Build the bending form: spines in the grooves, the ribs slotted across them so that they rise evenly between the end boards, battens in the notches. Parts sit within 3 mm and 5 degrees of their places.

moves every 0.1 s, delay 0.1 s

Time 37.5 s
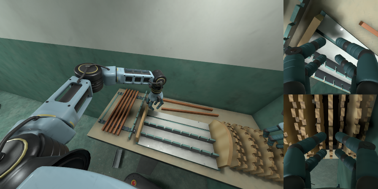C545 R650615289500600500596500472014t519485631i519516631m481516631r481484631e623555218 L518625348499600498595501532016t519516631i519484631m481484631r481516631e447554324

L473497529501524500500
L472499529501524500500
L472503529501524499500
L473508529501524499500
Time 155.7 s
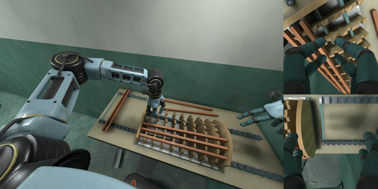C545 R630599301500600500596500473111t519434631i519566631m481566631r481434631e620542224 L517613327512599496571494570016t519516631i519484631m481484631r481516631e435544322

L451522535503525502500e470511493
L452523534503525502500e474512493
L452523534503525502500e475511492
L452522534503525502500e478510492
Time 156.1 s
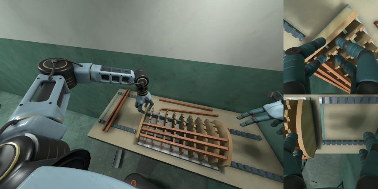C545 R630599301500600500596500473111t519434631i519566631m481566631r481434631e620542224 L501620339510599496588494548016t519516631i519484631m481484631r481516631e424548320

L452522534503525502500e482510493
L452521534503524502500e484508493
L452522534503524502500
L452522534503524502500
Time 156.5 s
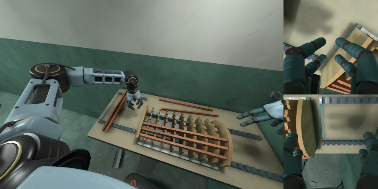C545 R630599301500600500596500473111t519434631i519566631m481566631r481434631e620542224 L484628351507600496598494518016t519516631i519484631m481484631r481516631e416552317

L452522534503525503500
L453521534503525503500
L457520531503523503500
L462517527503520503500
